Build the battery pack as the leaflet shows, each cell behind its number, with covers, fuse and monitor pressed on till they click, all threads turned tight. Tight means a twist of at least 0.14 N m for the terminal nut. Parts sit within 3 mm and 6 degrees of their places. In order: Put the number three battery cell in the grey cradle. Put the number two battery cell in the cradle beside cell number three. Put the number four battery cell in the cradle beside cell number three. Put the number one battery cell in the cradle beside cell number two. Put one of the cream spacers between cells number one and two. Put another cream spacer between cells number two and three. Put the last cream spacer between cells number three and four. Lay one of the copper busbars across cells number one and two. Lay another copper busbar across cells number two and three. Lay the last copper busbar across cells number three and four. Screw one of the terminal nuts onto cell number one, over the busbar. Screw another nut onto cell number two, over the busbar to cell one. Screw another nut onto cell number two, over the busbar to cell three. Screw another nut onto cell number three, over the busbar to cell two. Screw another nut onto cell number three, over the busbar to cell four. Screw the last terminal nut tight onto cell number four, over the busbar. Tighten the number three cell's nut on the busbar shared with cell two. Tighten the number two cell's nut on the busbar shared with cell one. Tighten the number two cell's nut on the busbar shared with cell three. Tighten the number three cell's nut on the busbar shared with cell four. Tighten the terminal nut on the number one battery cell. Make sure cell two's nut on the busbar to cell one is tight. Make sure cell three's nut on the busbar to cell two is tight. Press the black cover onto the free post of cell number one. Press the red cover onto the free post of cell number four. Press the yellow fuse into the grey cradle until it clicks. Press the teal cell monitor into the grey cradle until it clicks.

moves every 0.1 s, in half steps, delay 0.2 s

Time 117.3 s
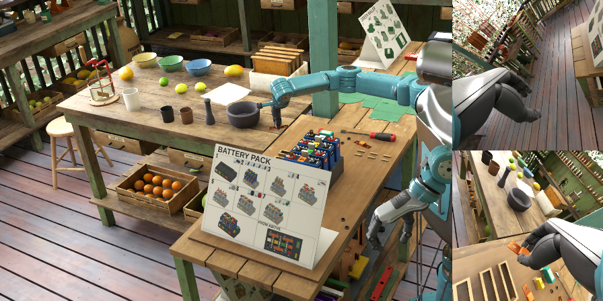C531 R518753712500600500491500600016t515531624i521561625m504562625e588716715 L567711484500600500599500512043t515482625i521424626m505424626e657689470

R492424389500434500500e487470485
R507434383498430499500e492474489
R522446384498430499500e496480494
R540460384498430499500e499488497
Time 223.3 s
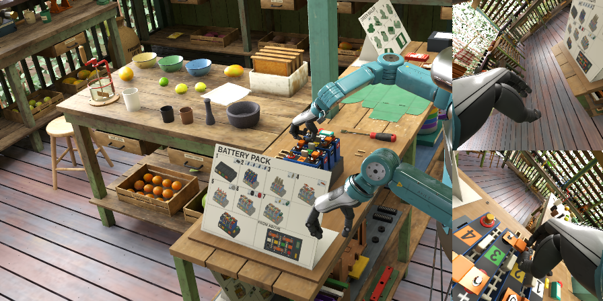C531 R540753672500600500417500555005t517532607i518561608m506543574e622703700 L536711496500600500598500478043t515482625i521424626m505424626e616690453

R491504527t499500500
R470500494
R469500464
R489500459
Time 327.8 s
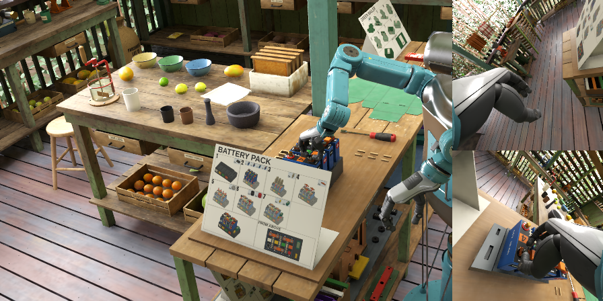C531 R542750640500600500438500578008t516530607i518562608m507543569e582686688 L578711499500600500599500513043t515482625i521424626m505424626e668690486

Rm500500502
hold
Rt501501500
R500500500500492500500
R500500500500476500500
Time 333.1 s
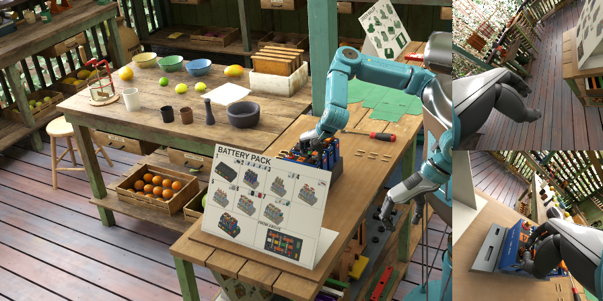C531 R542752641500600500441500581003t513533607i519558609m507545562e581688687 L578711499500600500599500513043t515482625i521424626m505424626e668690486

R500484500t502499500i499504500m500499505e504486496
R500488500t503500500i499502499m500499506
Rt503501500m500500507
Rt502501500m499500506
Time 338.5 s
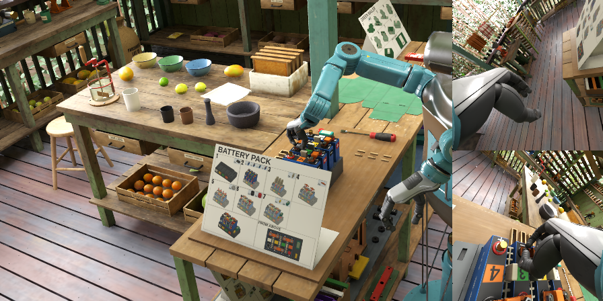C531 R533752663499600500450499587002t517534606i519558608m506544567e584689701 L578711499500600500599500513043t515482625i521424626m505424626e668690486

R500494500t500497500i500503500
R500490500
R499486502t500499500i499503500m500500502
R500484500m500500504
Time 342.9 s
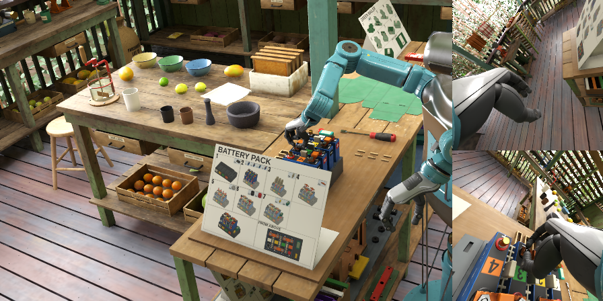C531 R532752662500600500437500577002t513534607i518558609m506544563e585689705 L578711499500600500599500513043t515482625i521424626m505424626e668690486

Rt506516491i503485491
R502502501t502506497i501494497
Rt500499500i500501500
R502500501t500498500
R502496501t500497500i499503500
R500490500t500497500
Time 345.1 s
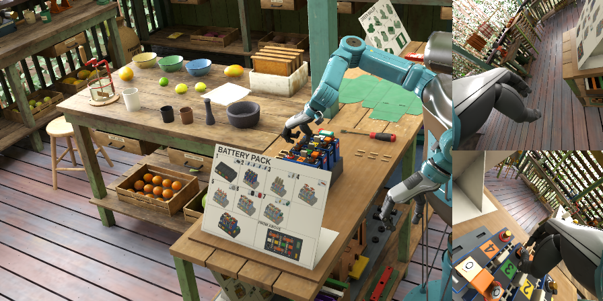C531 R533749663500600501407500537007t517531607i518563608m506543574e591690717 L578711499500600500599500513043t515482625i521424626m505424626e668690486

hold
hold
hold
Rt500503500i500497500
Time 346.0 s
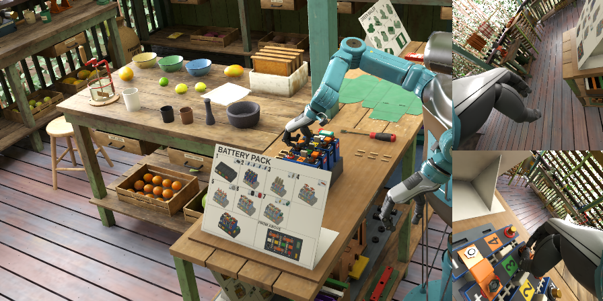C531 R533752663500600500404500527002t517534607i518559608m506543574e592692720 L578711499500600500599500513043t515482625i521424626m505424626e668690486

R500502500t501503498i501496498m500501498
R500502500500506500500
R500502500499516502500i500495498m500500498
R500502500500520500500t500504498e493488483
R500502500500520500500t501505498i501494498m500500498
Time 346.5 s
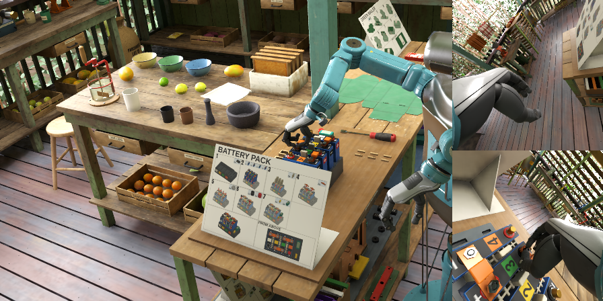C531 R533752663500600500404500529002t518534606i519558608m506544572e592692719 L578711499500600500599500513043t515482625i521424626m505424626e668690486

R502502501500520500500i501494497
R502502501500522500500t501506497i501493496
R502502501500522500500
R502502501500520500500t502507497i502492496m500500499
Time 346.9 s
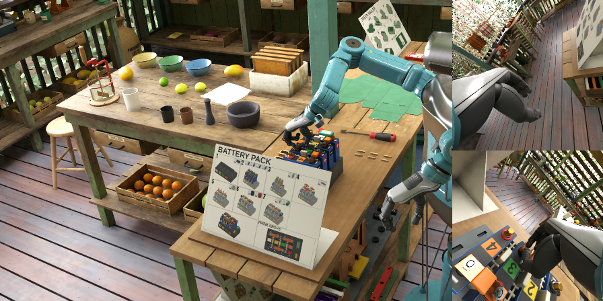C531 R533752663499600500409499542002t517534606i519558608m507544570e591690716 L578711499500600500599500513043t515482625i521424626m505424626e668690486

R502502501500520500500
R502502501500522500500t503509496i502490495m500500498
R500502500501522498500
R502504501501522498500
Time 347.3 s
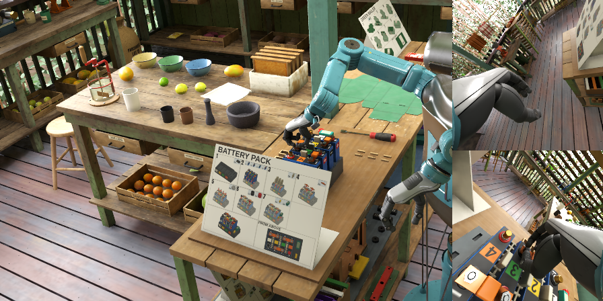C531 R533752663499600500416499555002t516534606i519558608m507544569e589690713 L578711499500600500599500513043t515482625i521424626m505424626e668690486

R502504501500520500500t504510495i501489494m500500499
R502504501500520500500
R502504501500522500500t504512494i501488493
R504504502500522500500
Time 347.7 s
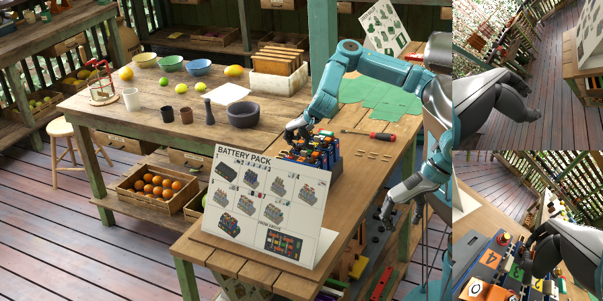C531 R533752663499600500425499566002t515534606i519558608m507544568e587690709 L578711499500600500599500513043t515482625i521424626m505424626e668690486

R505502503500520500500t505513493i503487492m500500499
R505502503501518498500
Rt505515492i503486491m500500499
hold
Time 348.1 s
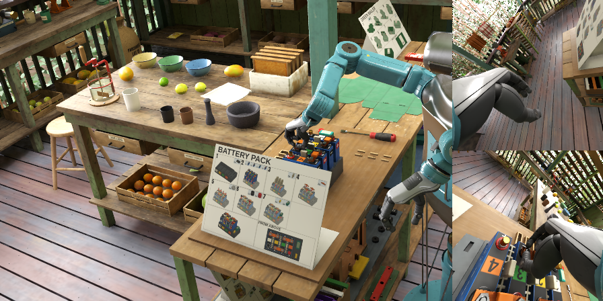C531 R532752663499600500435499576003t515534607i518558608m507544567e585690706 L578711499500600500599500513043t515482625i521424626m505424626e668690486

R505502503500502500500
Rt505516491i502485490m500500499
hold
R504502502t503509496i501491496
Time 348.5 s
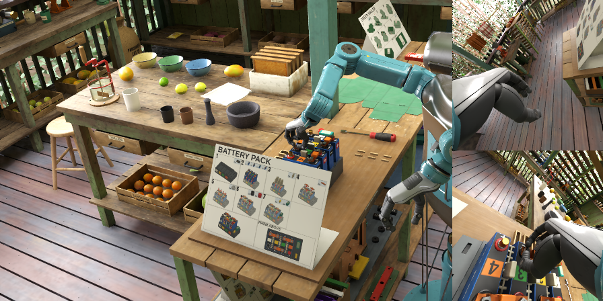C531 R532752663500600500439499579002t516534607i520558608m507544566e585691705 L578711499500600500599500513043t515482625i521424626m505424626e668690486

R502502501t500500501i500499500m500500501
Rt500499500i500501500
Rt500498500i500502500
R502498501t500497501i500503500
R500492500t500497500i500503500
R500486500t500499500i499503500m500500503
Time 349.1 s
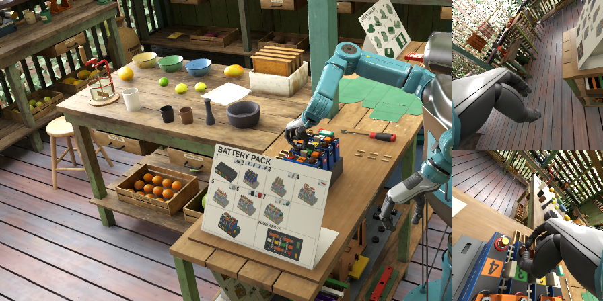C531 R533753663500600501439500580004t516533607i520559608m507544566e584691704 L578711499500600500599500513043t515482625i521424626m505424626e668690486

R500484500t501500499m500499505e504486497
R500486500i498501499m500500506
hold
R500498500m500500503
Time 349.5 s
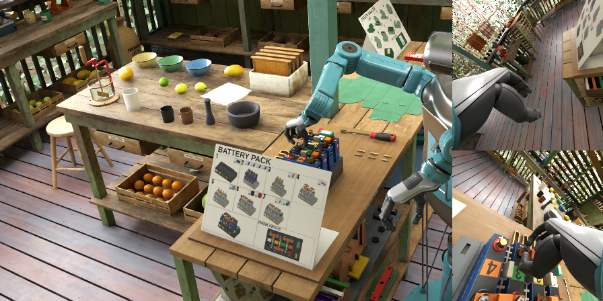C531 R533750663500600500439500580007t516531607i519563608m507544569e585689705 L578711499500600500599500513043t515482625i521424626m505424626e668690486

Rt501500500
hold
R500500500500498500500
R500500500500484500500
R500500500500466500500
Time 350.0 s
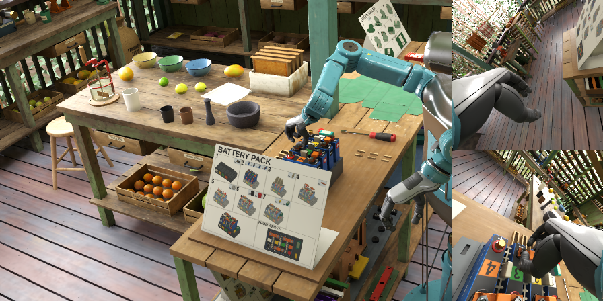C531 R533749663500600500439500580007t518531607i518563608m507543574e585689704 L578711499500600500599500513043t515482625i521424626m505424626e668690486

R500500500500444500500
R500500500500430500500
R500500500498434499500e531506558
R499502502498446499500
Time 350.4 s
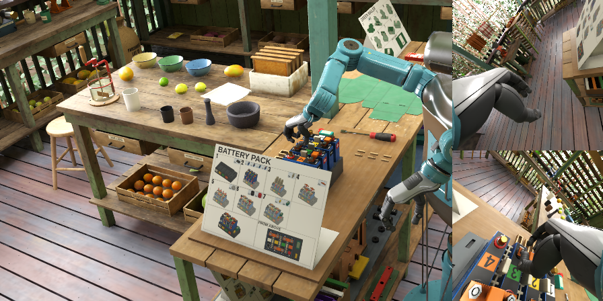C531 R533749663500600501423499564007t518531607i518563608m507543574e587689710 L578711499500600500599500513043t515482625i521424626m505424626e668690486

R500512500500466500500
R500520500
R500516500500496500500
hold
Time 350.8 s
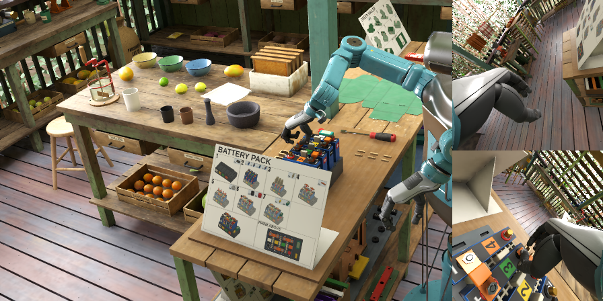C531 R533750663500600500405500530007t518531607i518563608m507543574e592691719 L578711499500600500599500513043t515482625i521424626m505424626e668690486

hold
hold
Rt500505500i501495500
hold
Ri501495500
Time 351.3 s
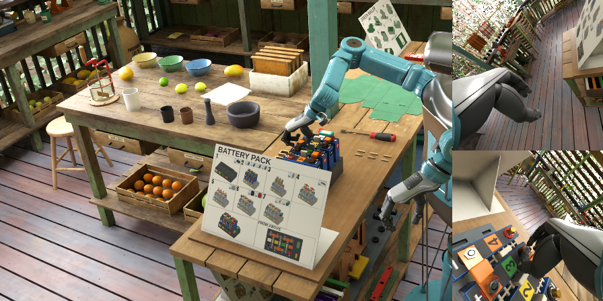C531 R533752663500600500404500528007t518531607i518563608m507543574e592692719 L578711499500600500599500513043t515482625i521424626m505424626e668690486

Rt500499500i500495500
Rt500498499i500499500
R500502500t500506496i501493496m500500499
Rt502514492i503487491m500500497
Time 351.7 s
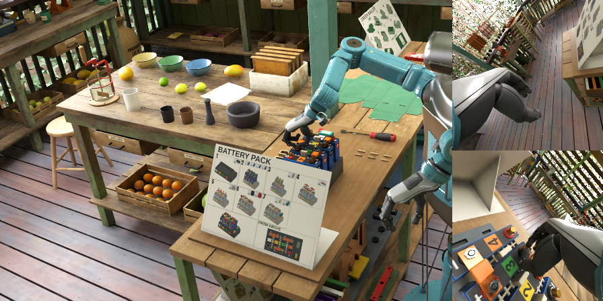C531 R533752663500600500404500528002t518534607i519558608m507543574e592692719 L578711499500600500599500513043t515482625i521424626m505424626e668690486

Rt502519489i504483488
R502502501500504500500m500500497
R502502501500512500500t502520488i504481487m500500497
R502502501500518500500m500500497
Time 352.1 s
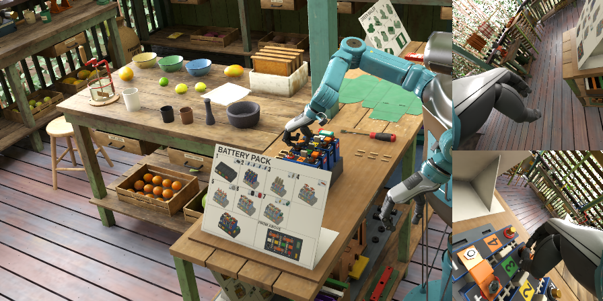C531 R533752663500600500404500528001t518534606i518558608m507543571e592692719 L578711499500600500599500513043t515482625i521424626m505424626e668690486

R502502501500522500500m500500497
R500502500500522500500
R502502501500522500500m500500497
R502502501500520500500
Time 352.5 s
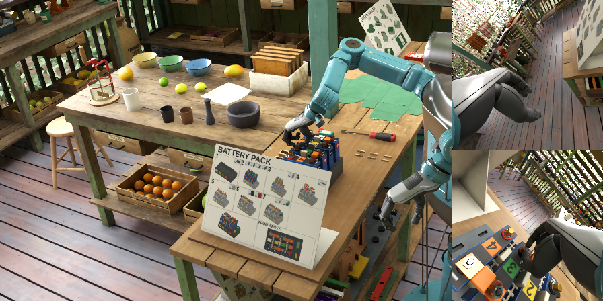C531 R533752663500600500408500540001t517535606i519558608m507543568e591692717 L578711499500600500599500513043t515482625i521424626m505424626e668690486

R502502501500520500500i504480486m500500497e493492483
R502502501500522500500
R501502503500522500500
R503504504500522500500t506520487m500501499
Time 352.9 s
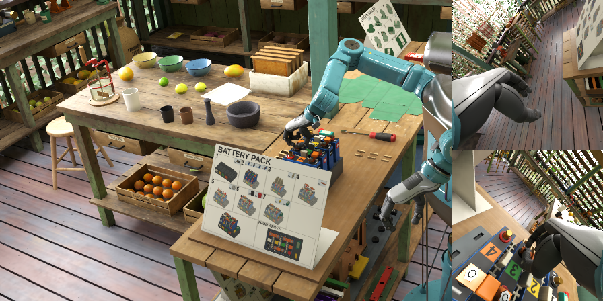C531 R533752663500600500415500552001t515535607i519558608m507543564e589691714 L578711499500600500599500513043t515482625i521424626m505424626e668690486

R503504504500522500500
R503502504500522500500
R503502504500522500500
R503502504500524500500
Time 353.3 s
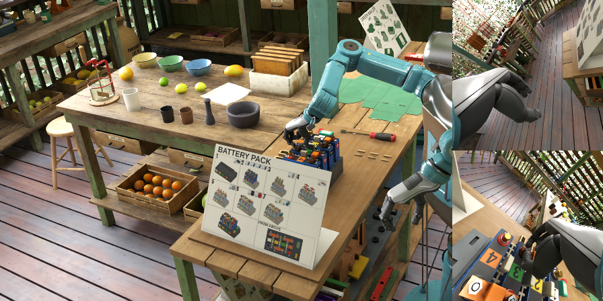C531 R532752662499600500423500564002t514534607i519558608m507544563e587690710 L578711499500600500599500513043t515482625i521424626m505424626e668690486

R505502503501524498500
R505502503501522498500
R505502503500520500500
R505502503500514500500
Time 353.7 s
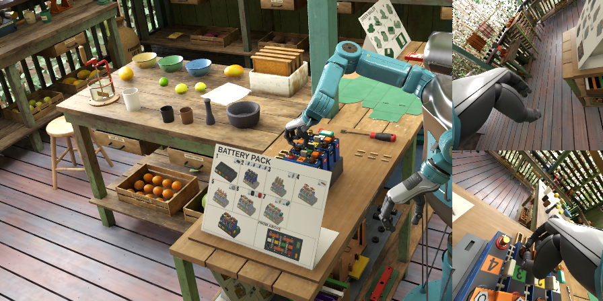C531 R532752662500600500434500575002t513534607i519558608m507544563e585691707 L578711499500600500599500513043t515482625i521424626m505424626e668690486

R505502503500508500500t509520487i504481487m500501499
hold
hold
Rt507516491i503485491
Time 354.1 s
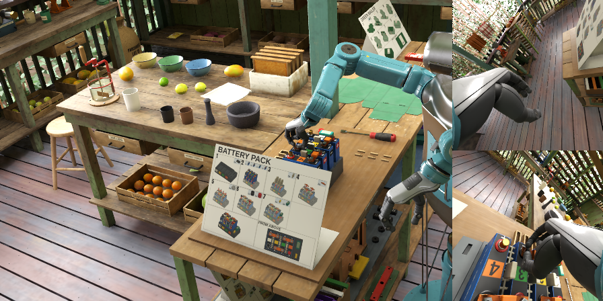C531 R532752662500600500440500580002t513534607i519558608m507545563e584691704 L578711499500600500599500513043t515482625i521424626m505424626e668690486

Rt502506497i501494497
Rt499500500i500501500
R505500503t499499500
R505496503t499497500i500502500
R502490501t500496500i500502500
R498484499i500503500
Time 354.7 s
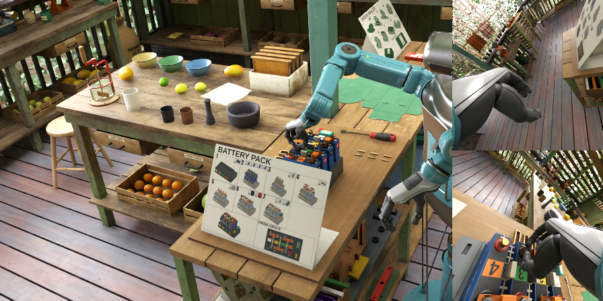C531 R533752663500600500440500580003t513534607i519559609m507545562e584691704 L578711499500600500599500513043t515482625i521424626m505424626e668690486

R498484499t501499500i499503500m500499504
R500490500t503500500m500499506
Rt503501500i499501499m500500506
R499498502t503501499m500500506
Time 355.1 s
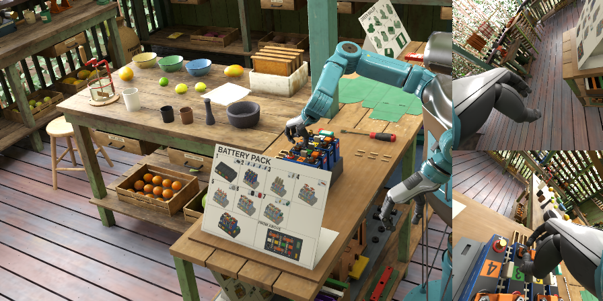C531 R533750663500600500440500580008t513530607i518562609m507545563e585690705 L578711499500600500599500513043t515482625i521424626m505424626e668690486

Rt502500500m499500505e502490496
Rt501500500m499499505
hold
hold
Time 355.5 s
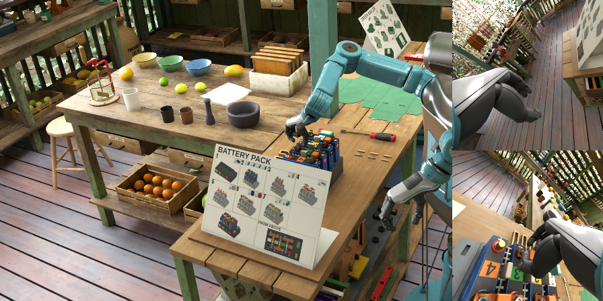C531 R533749663500600500440500580008t517531606i518563608m506544571e585689705 L578711499500600500599500513043t515482625i521424626m505424626e668690486

R507482499500498500500i500499500m500500501
R520464501500492500500
R551460501500480500500
R581470502500468500500
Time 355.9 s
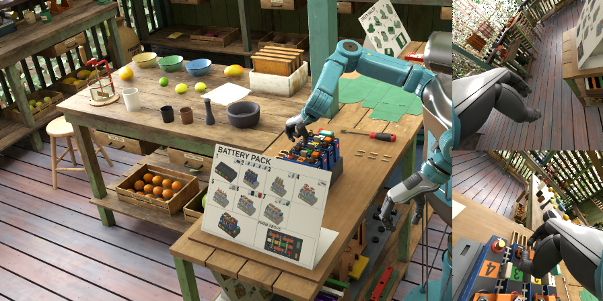C531 R533748663500600500440500580007t517531607i518563608m506543574e585688705 L578711499500600500599500513043t515482625i521424626m505424626e668690486

R597488503500460500500
R595506502501460498500
R569524501501472498500e522504536
R538534501501484498500
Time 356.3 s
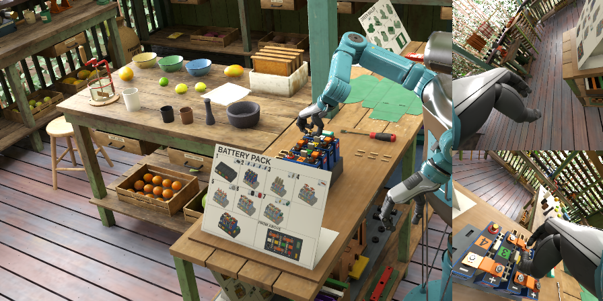C531 R547742663499600500425499566007t517531607i518563608m506543574e592685715 L578711499500600500599500513043t515482625i521424626m505424626e668690486

R515526501
hold
hold
hold
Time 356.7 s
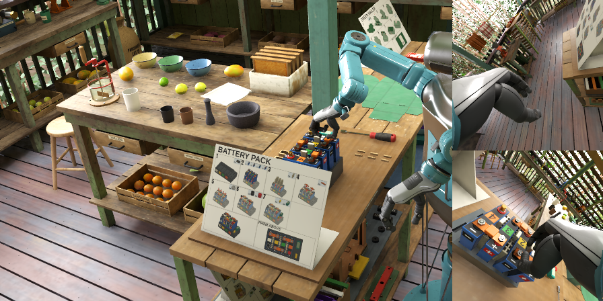C531 R557747663499600501416499555007t517531607i518563608m506543574e595686720 L578711499500600500599500513043t515482625i521424626m505424626e668690486

R498502499498488499500
R498506499498474499500
R498508499500460500500
R498510499500452500500
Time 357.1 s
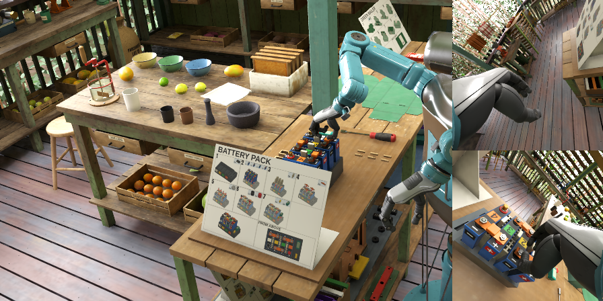C531 R557747663500600500414500550007t517531607i518563608m506543574e595687720 L578711499500600500599500513043t515482625i521424626m505424626e668690486

R498510499500456500500
R498512499500466500500
R498516499498482499500
R501520498498494499500
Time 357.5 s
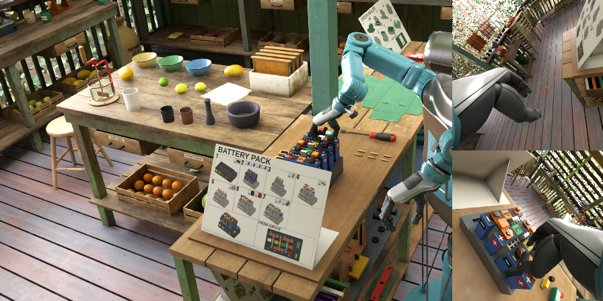C531 R557749663500600500402500522007t517531607i518563608m506543574e599691728 L578711499500600500599500513043t515482625i521424626m505424626e668690486

R500514500
hold
R500500500500500500500
hold
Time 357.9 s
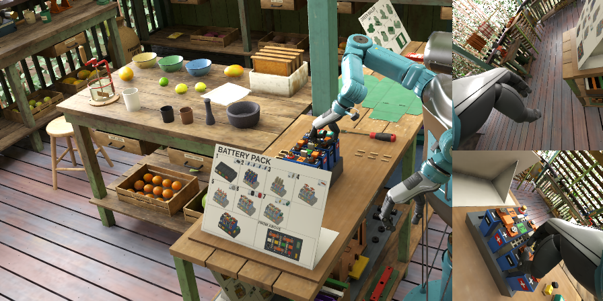C531 R557752663500600500401501517007t517531607i518563608m506543574e600694729 L578711499500600500599500513043t515482625i521424626m505424626e668690486

hold
Rt501505500i501495500
hold
Rt500504500i500495500
Rt500497500i500495500
Rt500500498i500497498
Rt500501498i501497498m500500498
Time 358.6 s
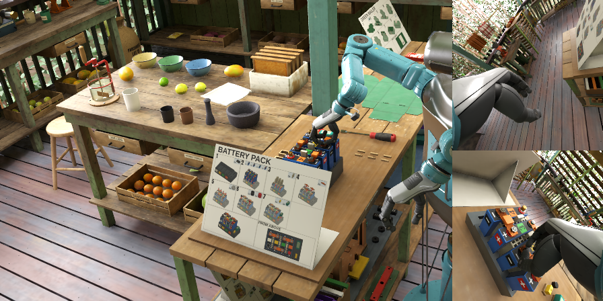C531 R557752663501600500401501517002t518534607i518559608m506543574e600693729 L578711499500600500599500513043t515482625i521424626m505424626e668690486

R502502501500504500500t500504498i501496497e498494495
R503502499500512500500i501495498m500500497e494488490
R502502501500518500500t500505498i501494497
R502502501500520500500i501493497m500500498
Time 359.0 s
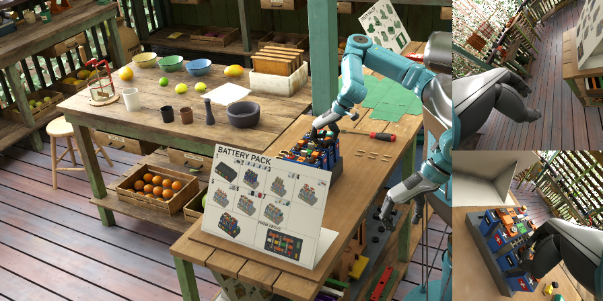C531 R557752663500600500402500518002t518534606i519558608m506543573e600693729 L578711499500600500599500513043t515482625i521424626m505424626e668690486

R502502501500520500500t501506498m500500498
R502502501500520500500t501506497i501492496
R503502499500522500500
R503502499501522498500t501508496i502491495m500500499
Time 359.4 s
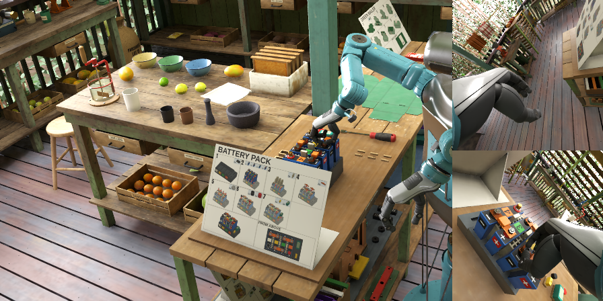C531 R557752663500600499405500531002t517534606i519558608m506543570e598691726 L578711499500600500599500513043t515482625i521424626m505424626e668690486

R503502499501520498500
R503502499500520500500
R501502498500520500500t501509495i501490494m500501499
R501502498500520500500
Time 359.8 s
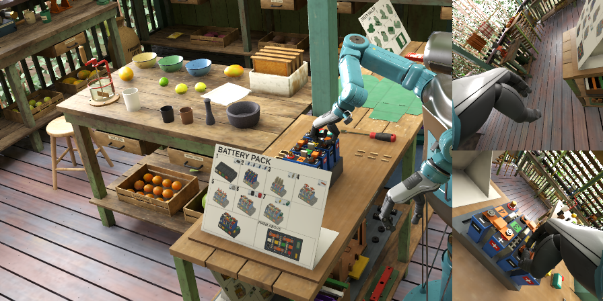C531 R557752663501600499411501545002t517534606i519558608m506543569e595690722 L578711499500600500599500513043t515482625i521424626m505424626e668690486

R503502499500520500500t502510495i502489494m500500499
R503502499500520500500
R503502499500520500500t502511494i503487493m500500499
R503502499500520500500e492488480
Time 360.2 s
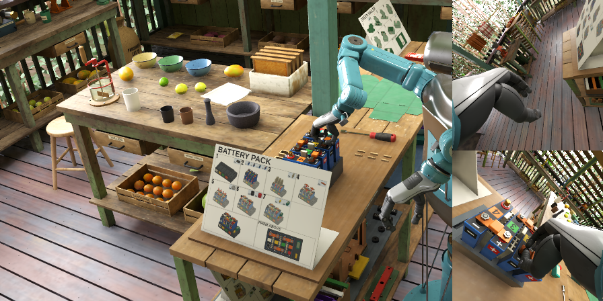C531 R557752663500600499418501557002t517534606i518558608m506544568e593690719 L578711499500600500599500513043t515482625i521424626m505424626e668690486

R503502499501522498500t502513493i503486492m500500499
R503502499503522499500
R503502499500518500500
R503502499500516500500t502514492i503485491m500500499
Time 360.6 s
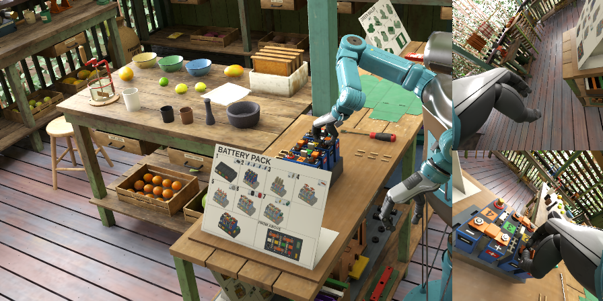C531 R557752663500600499427501568002t517534606i518558608m506544567e591688715 L578711499500600500599500513043t515482625i521424626m505424626e668690486

R503502499500512500500
Rt503515492i503484490m500501499
hold
Rt503516491i503483489m500500499
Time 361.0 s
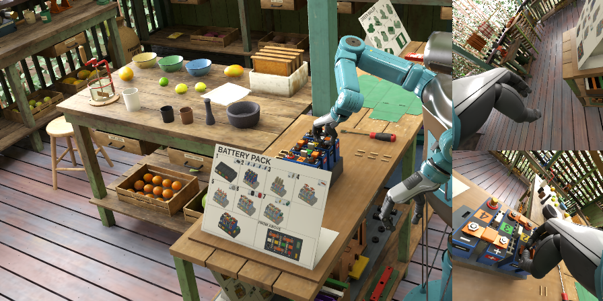C531 R557752663500600500436500576002t517534606i519558608m506544566e589688713 L578711499500600500599500513043t515482625i521424626m505424626e668690486

hold
Rt502513493i502486492m500500499
R501502498t501505498i501495498m500501500
Rt500499500i501500500m500500501
